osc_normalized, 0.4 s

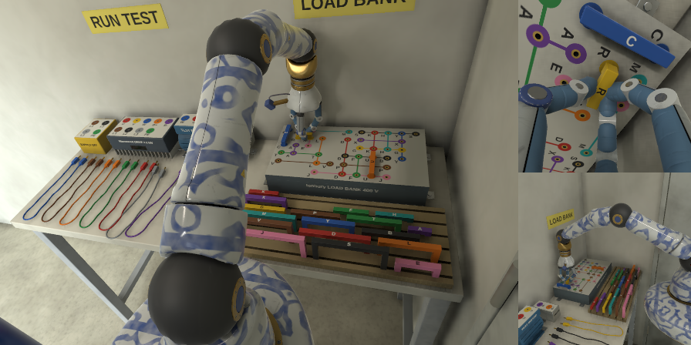R 662 -5 64, 1 4 -100, 100 -6 1, 4, tips 0 -15 145, 6 6 143, -3 6 144. Base. Camera -96 -185 645, 68 31 -67, 27 -95 -17

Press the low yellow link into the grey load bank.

[-0.001, 0.002, 0.015, 0.000, 0.000, 0.000, 0.88, 0.000, -0.199, 0.121, 0.193, 0.126, 0.182, -0.205, 0.136, 0.213, 0.000, 0.000, 0.000]
